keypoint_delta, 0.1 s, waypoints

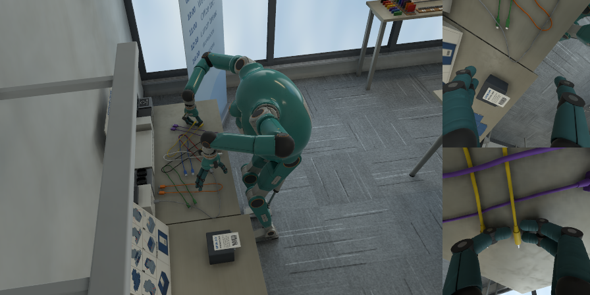R -242 1563 1863, 5 100 8, -87 0 49, 13, tips 0 -16 129, 12 13 129, -12 15 130. L -104 1317 1191, -1 100 -1, 79 1 61, 126, tips 0 75 145, 12 -74 147, -12 -74 147. Base. Camera 2312, -3 69 73, 100 5 0

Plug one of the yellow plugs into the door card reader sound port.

R500502499506500499496500506t500496502i500505503m500500500 L500500500499500502501501500 B500500500
